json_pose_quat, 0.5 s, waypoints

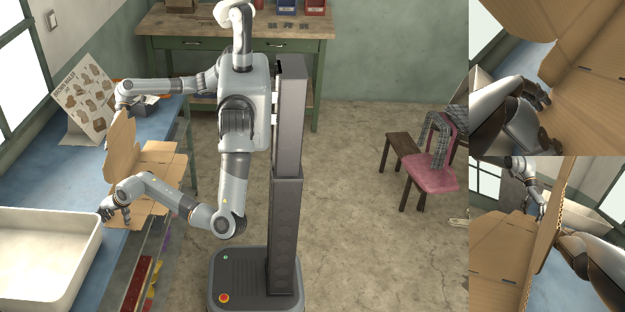R 533 -179 927, -21 22 -95, 33 93 14, 27, tips 56 104 74, 33 143 97, 6 153 101, -22 144 97. L 505 194 859, 1 0 -100, -89 45 -1, 60, tips 14 -7 123, 27 -83 125, 6 -83 124, -16 -85 121. Base. Camera 39 1290 1981, 3 -79 -61, -100 -2 -2
{"right": {"position": [0.533, -0.179, 0.927], "rotation": [0.124, -0.157, -0.975, -0.094], "gripper": 0.027, "thumb": [0.056, 0.104, 0.074], "index": [0.033, 0.143, 0.097], "middle": [0.006, 0.153, 0.101], "ring": [-0.022, 0.144, 0.097]}, "left": {"position": [0.505, 0.194, 0.859], "rotation": [0.003, -0.526, 0.851, -0.005], "gripper": 0.060, "thumb": [0.014, -0.007, 0.123], "index": [0.027, -0.083, 0.125], "middle": [0.006, -0.083, 0.124], "ring": [-0.016, -0.085, 0.121]}, "base": [0.000, 0.000, 0.000]}

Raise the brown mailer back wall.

{"right": {"position": [0.572, -0.181, 0.922], "rotation": [0.107, -0.169, -0.973, -0.112], "gripper": 0.028, "thumb": [0.058, 0.103, 0.074], "index": [0.033, 0.142, 0.097], "ring": [-0.021, 0.144, 0.097]}, "left": {"position": [0.503, 0.197, 0.841], "rotation": [0.001, -0.529, 0.849, -0.004], "gripper": 0.058, "thumb": [0.017, -0.010, 0.124], "index": [0.027, -0.084, 0.125], "middle": [0.006, -0.084, 0.125]}, "base": [0.000, 0.000, -0.001]}
